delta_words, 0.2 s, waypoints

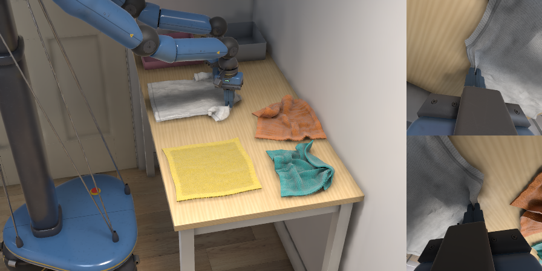R 93 1068 1638, 5 100 -3, 96 -5 -29, 4. L 55 1067 1817, 3 100 4, -82 5 -58, 3. Base. Camera 1093, 0 60 80, 100 0 0

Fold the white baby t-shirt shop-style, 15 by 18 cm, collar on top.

R right 0 tipaway 0 open 22 L down 1 tipaway 1 open 23 B500500500
